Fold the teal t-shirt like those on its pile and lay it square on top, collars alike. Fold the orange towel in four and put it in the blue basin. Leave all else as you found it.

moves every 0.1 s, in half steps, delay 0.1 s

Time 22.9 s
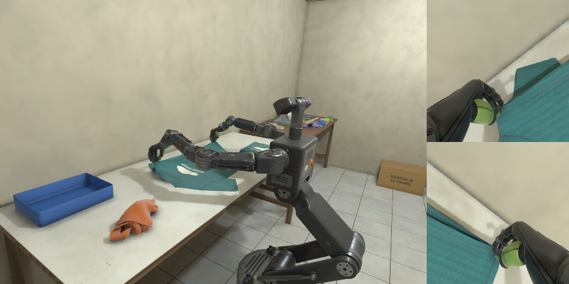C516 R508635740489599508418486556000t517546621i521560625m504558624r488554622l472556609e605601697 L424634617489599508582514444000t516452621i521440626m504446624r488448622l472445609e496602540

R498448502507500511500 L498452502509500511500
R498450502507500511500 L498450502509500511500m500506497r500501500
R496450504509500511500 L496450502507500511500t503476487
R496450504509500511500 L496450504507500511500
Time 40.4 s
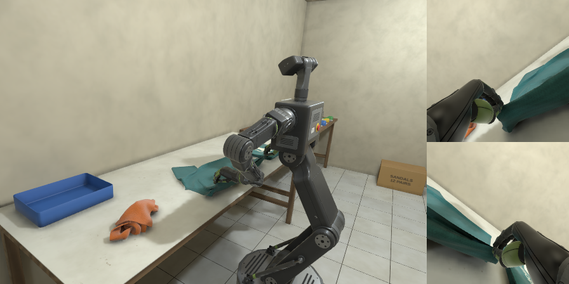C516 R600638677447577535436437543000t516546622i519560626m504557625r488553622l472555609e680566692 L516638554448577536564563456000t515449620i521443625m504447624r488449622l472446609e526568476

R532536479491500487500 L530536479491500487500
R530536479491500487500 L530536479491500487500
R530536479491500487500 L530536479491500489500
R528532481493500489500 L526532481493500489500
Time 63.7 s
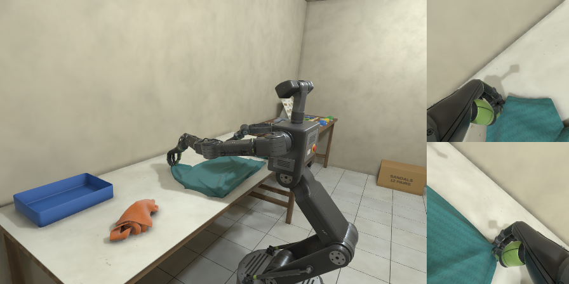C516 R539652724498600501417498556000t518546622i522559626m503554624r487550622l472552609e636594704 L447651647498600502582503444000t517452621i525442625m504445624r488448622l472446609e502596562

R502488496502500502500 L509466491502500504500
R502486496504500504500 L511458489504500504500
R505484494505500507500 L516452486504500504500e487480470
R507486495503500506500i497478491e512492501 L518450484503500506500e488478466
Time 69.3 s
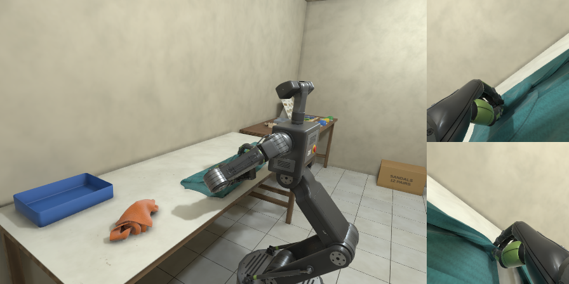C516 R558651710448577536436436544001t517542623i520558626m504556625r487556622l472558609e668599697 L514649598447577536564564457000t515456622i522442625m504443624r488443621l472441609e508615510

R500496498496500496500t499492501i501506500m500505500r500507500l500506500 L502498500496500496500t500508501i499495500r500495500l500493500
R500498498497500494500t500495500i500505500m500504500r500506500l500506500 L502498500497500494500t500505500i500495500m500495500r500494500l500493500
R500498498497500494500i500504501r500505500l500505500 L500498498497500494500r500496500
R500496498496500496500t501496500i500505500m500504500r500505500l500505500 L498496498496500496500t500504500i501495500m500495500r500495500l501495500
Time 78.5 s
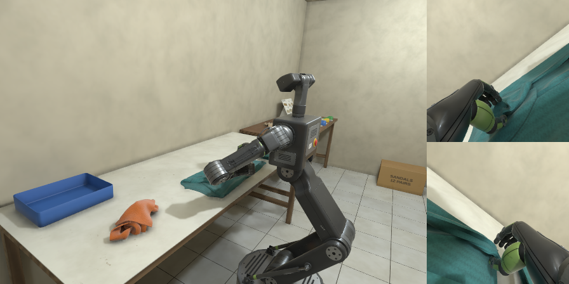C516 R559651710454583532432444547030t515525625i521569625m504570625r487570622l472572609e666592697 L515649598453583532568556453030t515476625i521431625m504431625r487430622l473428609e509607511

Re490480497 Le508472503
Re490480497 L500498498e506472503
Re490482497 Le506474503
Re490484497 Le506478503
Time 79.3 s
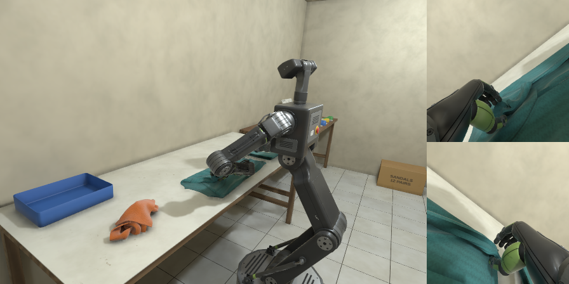C516 R559651710454583532432444547030t515525625i521569625m504570625r487570622l472572609e661584696 L514649598453583532568556453030t515476625i521431625m504431625r487430622l473428609e511596513

R500494498
R502496498
hold
hold
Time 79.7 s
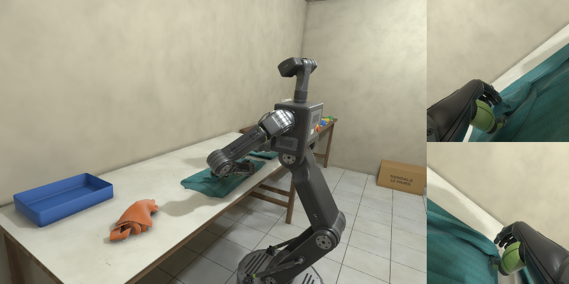C516 R559651710454583532432444547030t515525625i521569625m504570625r487570622l472572609e661584696 L515649598453583532568556453030t515476625i521431625m504431625r487430622l473428609e512596513

hold
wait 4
R500494500496500496500t500499500 L498496500498500496500i500499500l500499500
R498492500495500491500t500498500i500501500m500501500r500501500l500501500 L496494504497500492500t500501500i500498500m500499500r500499500
R496490502493500489500 L493492507493500489500
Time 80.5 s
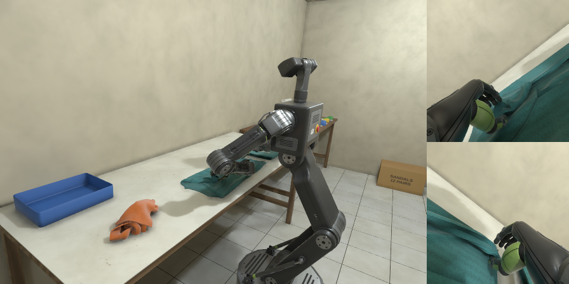C516 R559651710455584531431445547030t515525625i521569625m504570625r487570622l472572609e661583696 L514649599454583531569555453030t515476625i521431625m504431625r487430622l473428609e511595513

R494490501490500485500t500498500i500502500m500502500r500502500l500502500 L491490509490500485500t500502500i500498500m500498500r500498500l500498500
R494488503488500483500 L487490511488500481500
R494488503486500480500t500498500i500502500m500502500r500502500l500503500 L487492513486500478500t500503500i500498500m500498500r500498500l500497500
R494490501484500478500i500502500 L489492513486500478500t500502500r500498500e482470514
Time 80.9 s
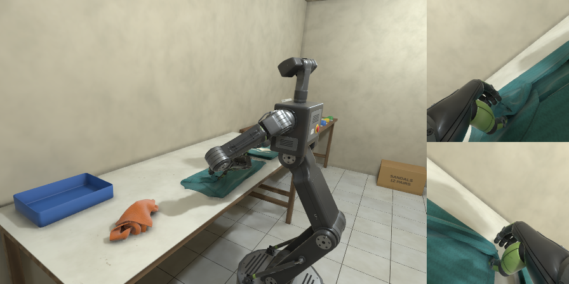C516 R558649711464590525426456551033t515523625i521571625m504571626r487572622l472573609e660580698 L512647601464590525575544450033t515477624i521429625m504429625r487429622l473426609e509592513

R494490501484500478500t500498500i500502500m500502500r500502500l500502500 L491492511486500478500t500502500i500498500m500498500r500498500l500498500
R494492501484500478500t500498500i500502500r500502500 L491494509484500478500r500498500
R494494499484500478500t500498500m500502500r500502500l500501500 L491496509484500478500t500502500m500498500l500499500
R496494500486500478500 L491498507486500478500i500499500
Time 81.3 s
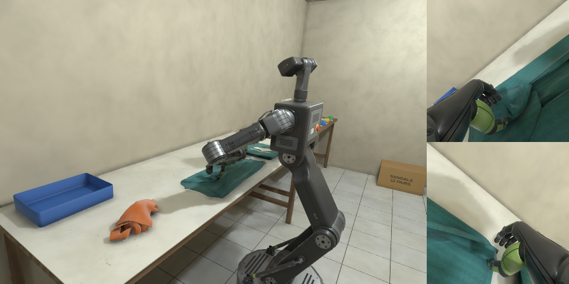C516 R557648711480597514420476555038t515521625i521573625m504573626r487574622l472576609e655574700 L511647603480597514580525446038t515479624i521426625m504427625r487426622l473424609e506586516

R496498500484500478500 L491500507486500478500
R496500500484502478500 L493506505486500478500
R494502497484500478500 L493510505486500478500
R496504498486500478500 L494514503484500478500
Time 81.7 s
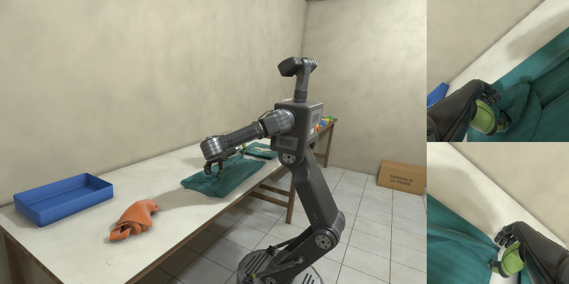C516 R556649711498600501417498556040t515520625i521574625m504575626r487575622l472576609e647571703 L509648605498600502583503444040t515481624i521426625m504426625r487425622l473424609e503582520

R496504498486500480500 L496512504486500478500e490484521
R500504496488500481500e467488504 L500508502488500481500
R505502494490500485500 L504502498492500485500
R511500491493500489500 L515498490495500491500
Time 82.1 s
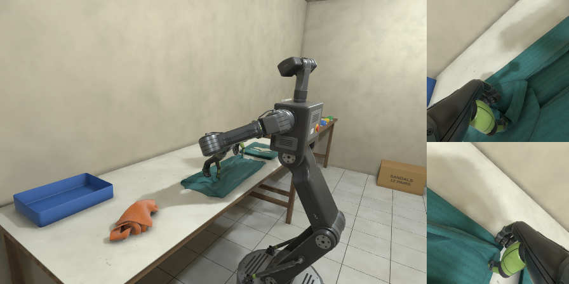C516 R556650710512599492418515555040t515520625i521574625m504575626r487575622l472576609e642569703 L509651605512599492582486444040t515481624i521426625m504426625r487425622l473424609e501579523

R520500486495500493500 L528498479
R524498481496500496500 L537500472498500498500
R528498479496502496500 L539500470498500498500
R526500479498500496500 L539498470498500498500
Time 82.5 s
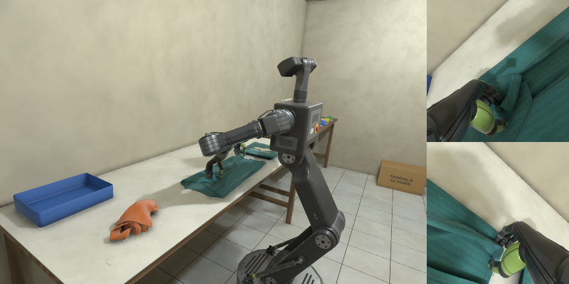C516 R560651708518598487419522555040t515520625i521574625m504575626r487575622l472576609e643568703 L514651602516598489581481445040t515481624i521426625m504426625r487425622l473424609e502580521

R524500483498500498500 L538500470
R524500483 L538500470
R526500481 L540498468e504500486
R526502481 L538498468
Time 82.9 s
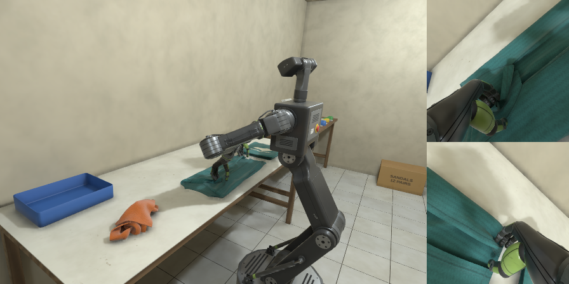C516 R565651704520597486420524555040t515520625i521574625m504575626r487575622l472576609e647568703 L522651595517598489581479445040t515481624i521426625m504425625r487425622l473424609e503581518

R524502483 L533498471
R520500484 L527500477
R515496488 L518498486
R515490494502500502500 L509492495498500498500
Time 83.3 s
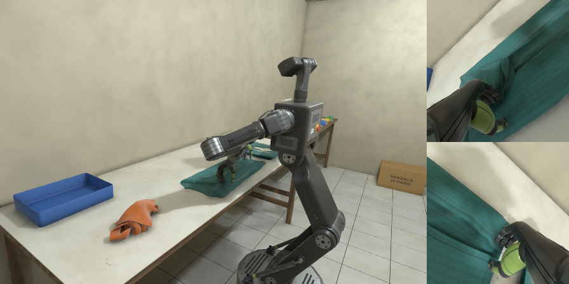C516 R570651700520597486420524555040t515520625i521574625m504575626r487575622l472576609e651568703 L530651589517598489581479445040t515481624i521426625m504425625r487425622l473424609e504582515

R513480493504500504500 L504484500
R513468495505500507500 L502472502498500498500
R512460497505500507500 L500466502
R510456497505500507500 L500462504498500498500
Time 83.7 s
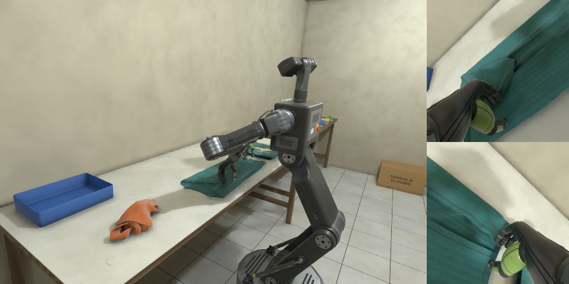C516 R573648699517598488419520555040t515520625i521574625m504575626r487575622l472576609e656566702 L531647589519597488581478445040t515481624i521426625m504425625r487425622l473424609e504581515

R506456499503500506500 L500464504
R504466500502500504500 L498470504
R504476498502500502500 L498480502500500498500
R502486498 L500488500
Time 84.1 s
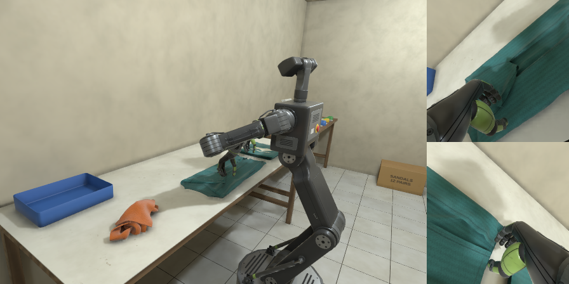C516 R574639700512599491418515556040t515520625i521574625m504575626r487575622l472576609e661563701 L530640590519597487581477446040t515481624i521426625m504425625r487425622l473424609e502578516

hold
L500498498
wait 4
L502500496
hold
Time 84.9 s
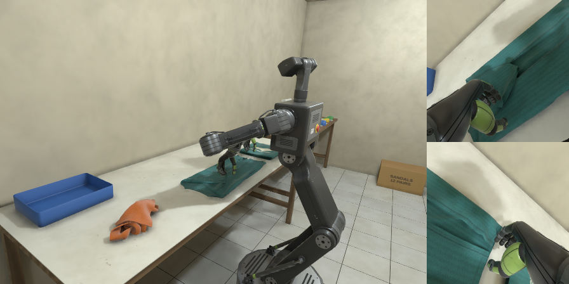C516 R575638700512599492418515556040t515520625i521574625m504575626r487575622l472576609e662563701 L530639591520597487580476446040t515481624i521426625m504425625r487425622l473424609e502577516

hold
hold
R502496496500494502500 L494496499500504500500
R505492492500490502500 L488494501502510500500
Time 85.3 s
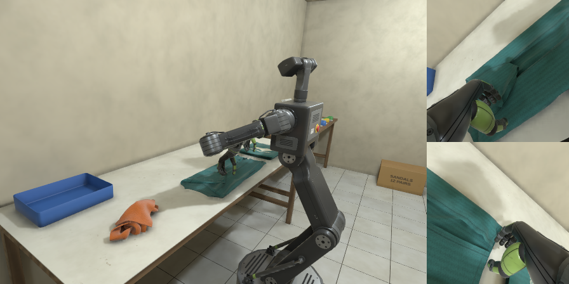C516 R575638700512599492418515555040t515520625i521574625m504575626r487575622l472576609e662563701 L530639590520597487580476445040t515481624i521426625m504425625r487425622l473424609e502578516

R507490491500484502500 L482490500504516502500e498478482
R507488489500478502500 L476488499504520502500
R509486487500472504500 L470486499504522502500
R510486485500468504500 L466486500506526503500
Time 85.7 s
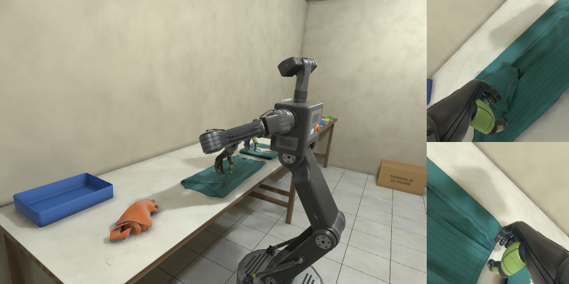C516 R576636698511599493411513543040t515520625i521574625m504575626r487575622l472576609e665562700 L525637591517598486573478435040t515481624i521426625m504425625r487425622l473424609e502574513

R512486485500466504500 L464484500508528501500
R512486485500466504500 L464484500506528501500
R510484485500468504500 L464484500506526503500
R510484485500468504500 L466486502506526503500
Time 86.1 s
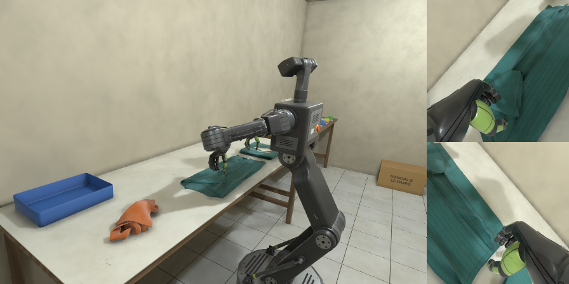C516 R578634695510599495402511519040t515520625i521574625m504575626r487575622l472576609e669560698 L517634592514598487558482420040t515481624i521426625m504425625r487425622l473424609e504569505

R512486485500468504500 L466486502506528503500
R512486485500466504500 L464484500506528503500
R512486485500466504500 L464484500506528501500
R512486485500468504500 L464484500506528501500
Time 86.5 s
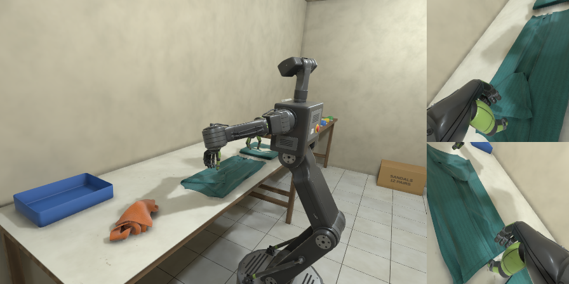C516 R580631692508600497400507494040t515520625i521574625m504575626r487575622l472576609e672558697 L509632592510599489540486410040t515481624i521426625m504425625r487425622l473424609e505565501

R512486485500468504500 L466484500508528503500
R512484485500466504500 L466484500506526503500
R512484485500466502500 L464486500506526503500
R512486485500466502500 L464486502506528503500e498488500
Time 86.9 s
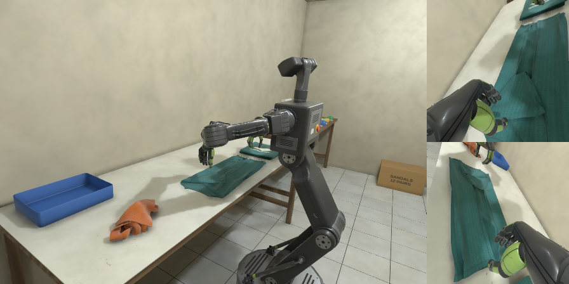C516 R583628689505600498405504470040t515520625i521574625m504575626r487575622l472576609e674558696 L501629593507599492521491403040t515481624i521426625m504425625r487425622l473424609e506562499

R512486485500468504500 L466486500506528503500e498490502
R512486485500468504500 L466484500506528503500e495492508
R512488485500466504500 L466484500506528503500
R512486485500466504500 L464484500506528503500
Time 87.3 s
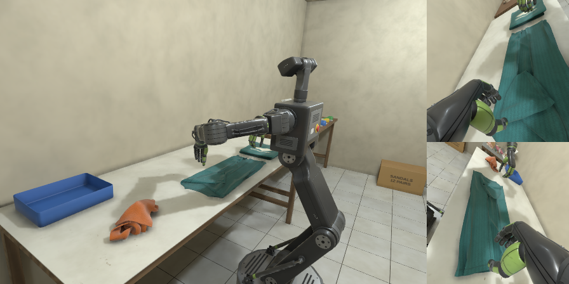C516 R585625686503600499415502447040t515520625i521574625m504575626r487575622l472576609e675557696 L493626594504600495501495400040t515481624i521426625m504425625r487425622l473424609e505560499

R511484487500468504500 L464484500506528503500
R511486487500468504500 L466486500506528503500
R509488487500470502500e489496507 L470486501506526503500
R509490487500474502500e489494507 L474488499506522503500
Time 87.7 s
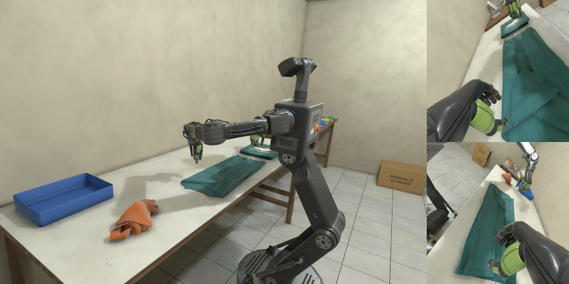C516 R587622683500600499433499426040t515520625i521574625m504575626r487575622l472576609e673557697 L484622595502600500478500402040t515481624i521426625m504425625r487425622l473424609e503561503

R507490491500482502500 L482490500504516502500
R507494493500488502500 L488492499502512500500
R505496494500494500500 L494494499
R502498498
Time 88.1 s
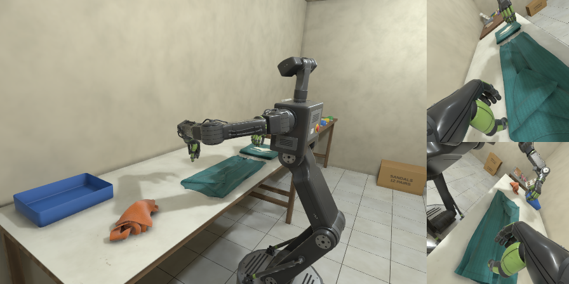C516 R588621682499600498441498420040t515520625i521574625m504575626r487575622l472576609e673557697 L481621595501600502469502405040t515481624i521426625m504425625r487425622l473424609e503562505

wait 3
R500498498
R500498496 B500499500
R499498494 B500498499
R497498494 B500498499
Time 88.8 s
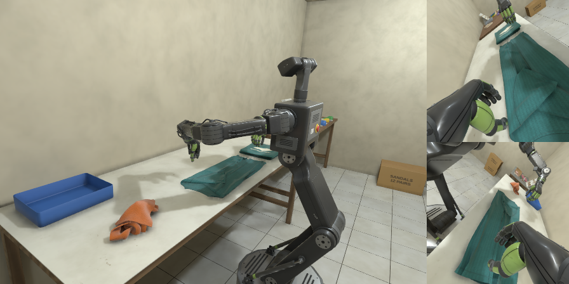C516 R588621682499600499441498420040t515520625i521574625m504575626r487575622l472576609e673557698 L481621595501600502469502405040t515481624i521426625m504425625r487425622l473424609e503562506

R497498494500498500500 B500497499
R497498492 B501496499
R495498489 B501495498
R493498489 B501495498
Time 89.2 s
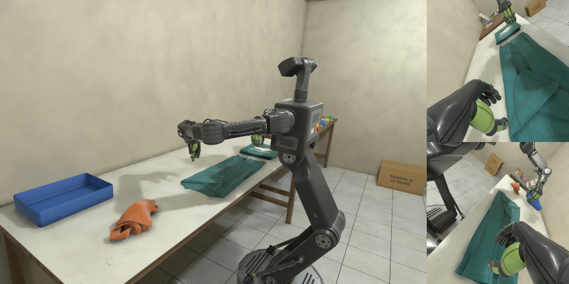C516 R588621682500600499441499419040t515520625i521574625m504575626r487575622l472576609e673557699 L481621597501600502469502405040t515481624i521426625m504425625r487425622l473424609e503562508

R493498489 B501495498
R493498487 B501494498
R492498485500498500500 B501493497
R490498483 B501492497
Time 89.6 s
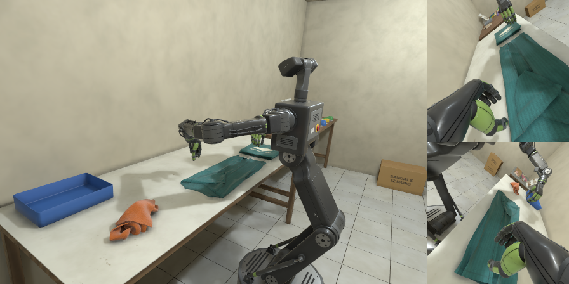C516 R588621682500600499441499420040t515520625i521574625m504575626r487575622l472576609e673557701 L482621600501600502468502405040t515481624i521426625m504425625r487425622l473424609e504562510

R490498483 B501492497
R488498483 B501491497
R488498481500498502500 B501490496
R486498478 B501490496
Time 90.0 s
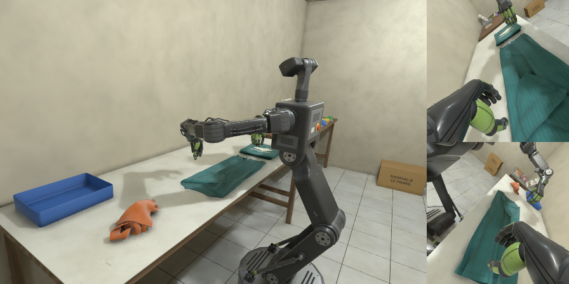C516 R588621682499600498441498420040t515520625i521574625m504575626r487575622l472576609e673558706 L485621605501600502467502406040t515481624i521426625m504425625r487425622l473424609e505562516

R486500478500498500500 B501490496
R486498478 B501489496
R485498476500498500500 B502488495
R483498476 B502488495
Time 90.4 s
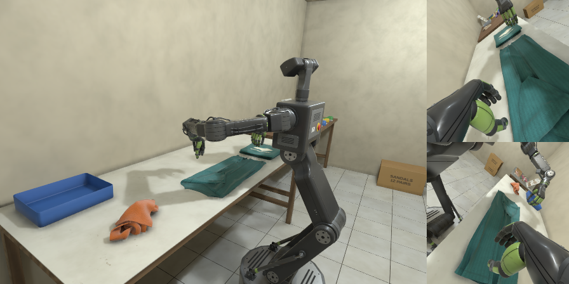C516 R588621682499600498441498419040t515520625i521574625m504575626r487575622l472576609e673559710 L487621610501600502466502406040t515481624i521426625m504425625r487425622l473424609e506562520

R483498476500498500500 B502488495
R483498474 B501487495
R483498472500498500500 B501486495
R483498472 B502486495
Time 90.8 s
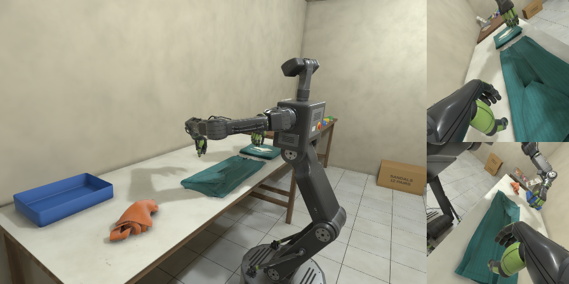C516 R588621682500600498440499420040t515520625i521574625m504575626r487575622l472576609e673560717 L490621618502600502465502407040t515481624i521426625m504425625r487425622l473424609e509562528

R481498472500498502500e469496509 B502486495
R479498472e467500506 B502485494
R479498472500498500500e469506507 B502485494
R479498470500496500500e467500508 B502485494
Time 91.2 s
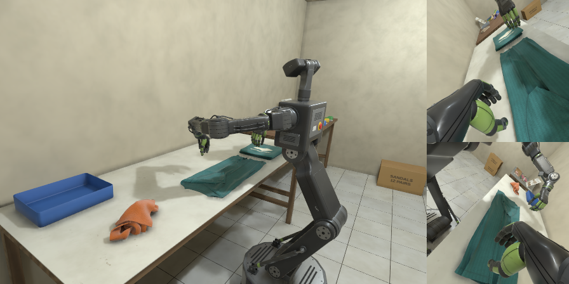C516 R588621682499600499440498420040t515520625i521574625m504575626r487575622l472576609e672560722 L494621624502600502463502407040t515481624i521426625m504425625r487425622l473424609e510562534

R479500470 L502500498 B502485494
R477496467500498500500 B502484494
R478498465500498500500 B502483494
R477498467500498502500 B502483494
